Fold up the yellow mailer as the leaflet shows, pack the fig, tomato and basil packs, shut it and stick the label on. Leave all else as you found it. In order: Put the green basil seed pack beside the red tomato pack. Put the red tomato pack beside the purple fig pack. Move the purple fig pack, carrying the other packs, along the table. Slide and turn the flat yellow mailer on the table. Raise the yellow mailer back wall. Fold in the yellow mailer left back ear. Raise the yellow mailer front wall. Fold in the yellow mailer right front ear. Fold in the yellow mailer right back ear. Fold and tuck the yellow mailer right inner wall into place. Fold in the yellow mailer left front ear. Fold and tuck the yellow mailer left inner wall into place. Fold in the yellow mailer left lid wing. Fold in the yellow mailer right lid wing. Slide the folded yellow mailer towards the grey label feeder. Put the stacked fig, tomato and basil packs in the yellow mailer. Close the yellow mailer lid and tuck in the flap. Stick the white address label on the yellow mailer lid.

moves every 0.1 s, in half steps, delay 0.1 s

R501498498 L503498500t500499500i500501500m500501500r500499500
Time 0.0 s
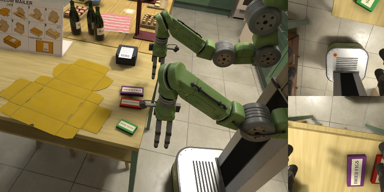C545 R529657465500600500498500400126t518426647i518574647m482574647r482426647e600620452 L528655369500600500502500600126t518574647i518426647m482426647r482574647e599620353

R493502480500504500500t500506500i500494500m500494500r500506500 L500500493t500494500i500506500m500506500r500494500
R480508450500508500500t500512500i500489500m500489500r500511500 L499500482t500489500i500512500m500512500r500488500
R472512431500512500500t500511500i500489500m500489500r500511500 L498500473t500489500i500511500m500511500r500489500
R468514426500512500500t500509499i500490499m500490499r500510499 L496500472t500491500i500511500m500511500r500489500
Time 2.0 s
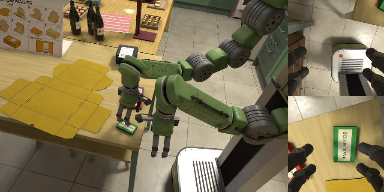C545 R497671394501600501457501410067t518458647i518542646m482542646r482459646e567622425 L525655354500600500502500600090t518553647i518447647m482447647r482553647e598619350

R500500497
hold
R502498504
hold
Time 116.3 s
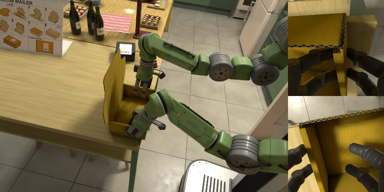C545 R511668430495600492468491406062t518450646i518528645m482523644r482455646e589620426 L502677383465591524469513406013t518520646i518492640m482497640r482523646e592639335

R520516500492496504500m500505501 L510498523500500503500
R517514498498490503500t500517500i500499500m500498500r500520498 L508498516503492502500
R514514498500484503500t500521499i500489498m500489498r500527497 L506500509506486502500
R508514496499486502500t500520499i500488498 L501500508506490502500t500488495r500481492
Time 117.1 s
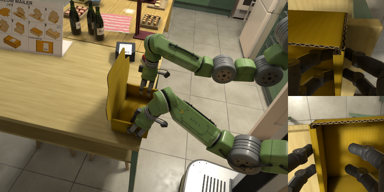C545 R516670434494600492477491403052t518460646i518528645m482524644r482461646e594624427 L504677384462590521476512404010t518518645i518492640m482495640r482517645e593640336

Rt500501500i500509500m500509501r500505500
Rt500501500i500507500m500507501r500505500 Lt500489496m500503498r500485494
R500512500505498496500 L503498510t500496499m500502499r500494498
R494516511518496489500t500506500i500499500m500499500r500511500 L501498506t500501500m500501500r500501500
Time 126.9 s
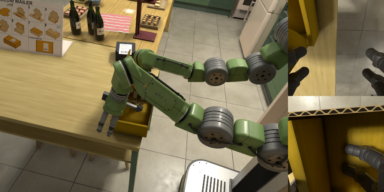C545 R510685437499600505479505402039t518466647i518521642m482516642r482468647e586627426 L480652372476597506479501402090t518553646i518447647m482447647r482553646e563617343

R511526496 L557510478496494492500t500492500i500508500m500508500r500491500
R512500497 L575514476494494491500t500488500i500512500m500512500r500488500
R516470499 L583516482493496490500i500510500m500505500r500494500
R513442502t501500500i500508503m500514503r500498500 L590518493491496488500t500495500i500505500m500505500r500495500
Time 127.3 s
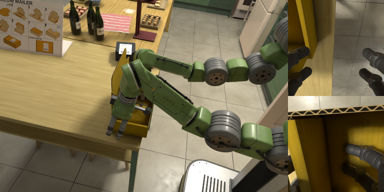C545 R510685437500600505479504402042t518467647i518525644m482520644r482470647e587627426 L490654368480598503483500401075t518545646i518454647m482454647r482545646e570619341

R510424507t500499500i500503501m500509500r500496500 L588518509490498490500t500504500i500504500m500505500r500494500
R512424511t500494500i500507500m500511500r500491500 L563518542484498491500t500492499i500520497m500522497r500479497
R510430523t500488500i500512500m500513500r500487500 L533516572480498487500t500497500i500504500m500504500r500496500
R506452555498498503500t500484500i500516500m500516500r500483500 L513522582480498487500t500499500i500495500m500495500r500505501
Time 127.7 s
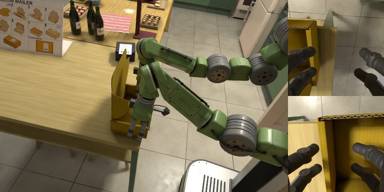C545 R513670438500600505479505402052t518466647i518534647m482534647r482467647e588622426 L507658370486599495485493401061t518541646i518465646m482465646r482535646e581620341

R504478588496496505500t500486500i500515500m500515500r500485500 L505532576481500488500i500490501m500490501
R508490603495496506500t500491500 L505548556484500491500
R508490603494496508500 L502558534492500494500
R506490602496496509500 L500564513497500498500
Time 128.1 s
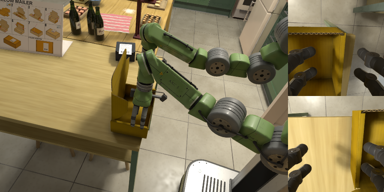C545 R513664455497600502481502402087t518448647i518552647m482551647r482449647e588619434 L508665386496598480484480403063t518540646i518461647m482461647r482539647e573616353

R497492598498498509500r500499500 L496566502
R467496580500498507500 L494562498
R437498560501498508500 L493556500
R419500542503500510500 L496548499
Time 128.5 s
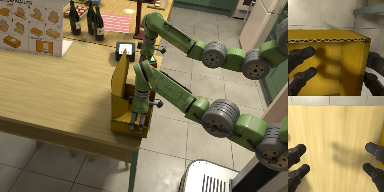C545 R511662475491600499484498401090t518447647i518553647m482552647r482448647e585616445 L507679388497598478484478404064t518540646i518460647m482460647r482540647e571621355

R418500526503500510500 L500540497
R447498510 L505536494
R478500499 Lt500498500i500495502m500495502
Lm500494502
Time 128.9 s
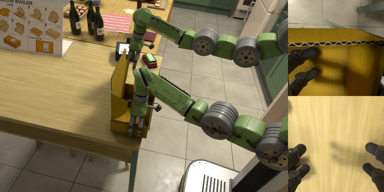C545 R496662483486599499484497401090t518447647i518553647m482552647r482448647e574606451 L506683389496598481484481403062t518542646i518464645m482464645r482541647e571624355

L504532491t500497501i500493503m500493503
Li500492504m500492503r500497500
Lt500496500i500491504m500491503
R496502499 Li500490504m500490503
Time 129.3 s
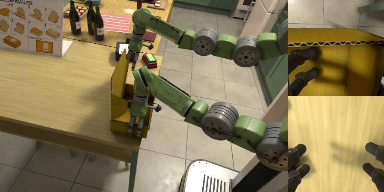C545 R496662482486599500484498401090t518447647i518553647m482552647r482448647e574607450 L506683389496598482483482403061t518542647i518464645m482464645r482542647e571624355

R493504500 Lm500489503r500497500
Lt500496500i500489503m500488503r500497500
Li500488503
R497502500 Li500487503m500487502r500497500
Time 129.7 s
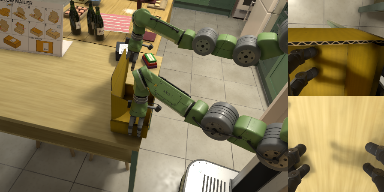C545 R495662482486599500485498401090t518447647i518553647m482552647r482448647e574606450 L506683389496598483483482403061t518540647i518464646m482464646r482541647e571624355

Lm500486502
R496500492500502497500 Lt500497499i500486502
R490494470501502488500 Lm500485501
R489490452502502484500 Li500485502
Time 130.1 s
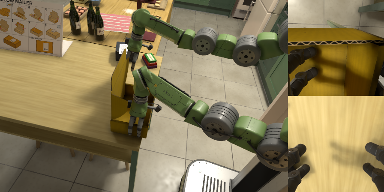C545 R495662481487599500484498401090t518447647i518553647m482552647r482448647e573606450 L506683389496598483483483403061t518540647i518463646m482463646r482540647e571624355

R495494446e492502471 Lm500484501r500498499
R510502453 Li500484502m500484501r500498499
R534508468499500502500 Lm500483501
R548506476499500504500 Lt500499500
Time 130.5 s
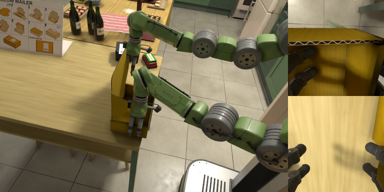C545 R496661470492600501483500401090t518447647i518553647m482552647r482448647e572606445 L506683388496599483483483403061t518539646i518462646m482462646r482539646e571624355

R550508467501500506500 Li500484502m500483501
R538504456501498506500 Li500483502m500482501r500499500
R521496446501498506500m500503499
R503488442501498508500m500504499 Li500482502m500481501
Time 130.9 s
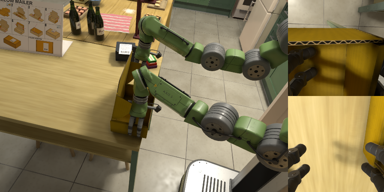C545 R506662462487599502483500402090t518447647i518553647m482550647r482448647e583617439 L506683388496598483483482403061t518539647i518462646m482462646r482539646e571624355

R483482442502498511500m500506498 Lt500499500
R469480452502498511500m500506498 Lm500480501
R456478462501500508500 Li500481502
R452482471501500506500m500507499 Lt500500499m500480501
